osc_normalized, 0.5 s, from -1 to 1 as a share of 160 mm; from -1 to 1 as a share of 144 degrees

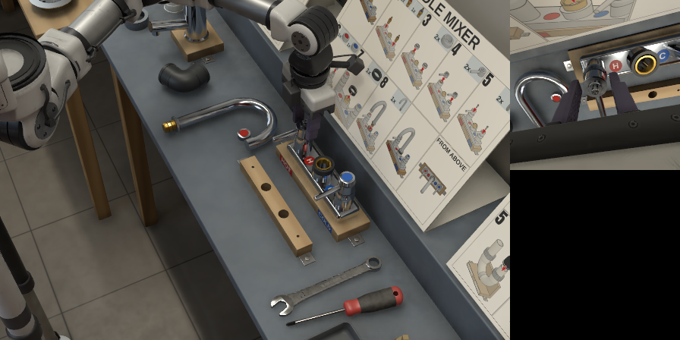R 715 -105 111, 0 0 -100, 1 -100 0, 40. Base. Camera 214 -896 1108, 29 57 -77, 90 -45 0

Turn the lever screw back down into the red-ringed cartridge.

[-0.006, -0.003, 0.237, -0.001, -0.001, 0.102, 0.28, 0.000, 0.000, 0.000]
